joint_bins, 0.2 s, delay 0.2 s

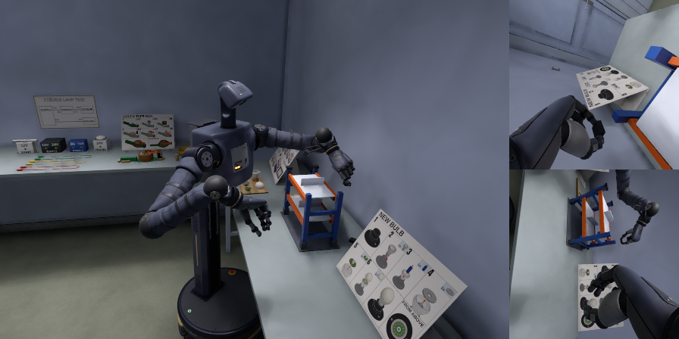R joints 15 61 16 115 98 -84 -73, 469 -348 283, 58 1 -82, 3 100 3, 24, tips 15 28 124, 24 67 126, 6 66 126, -10 40 66, -21 39 60. L joints 79 38 -60 111 53 -81 2, 590 121 318, 44 29 -85, -60 80 -4, 10, tips 15 -29 124, 15 -65 125, 7 -45 63, -10 -43 55, -22 -42 51. Torso joints 720. Base. Camera 922 -1087 855, -51 77 -38, 83 56 3

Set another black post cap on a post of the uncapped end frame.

128 128 128 128 128 128 128 63 128 128 128 128 128 128 128 128 128 128 128 128 128 128 128 127 122 123 129 120 122 137 0 128 128 128 128 128 128 128 128 128 128 128 128 128 128 128 128 128 128 128
